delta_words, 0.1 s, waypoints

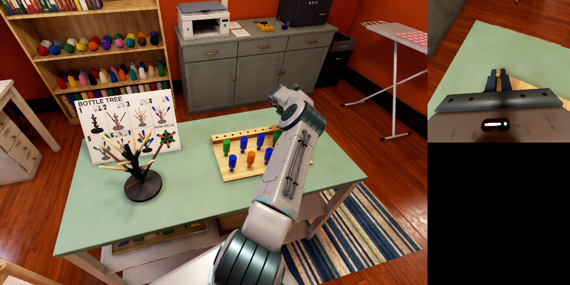R 383 666 865, 49 77 42, 66 -1 -75, 9. Base. Head -28 46. Camera 788, 0 71 70, 100 0 0

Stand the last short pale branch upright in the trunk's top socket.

R up 20 tipaway 0 close 9 B500500500 E502500
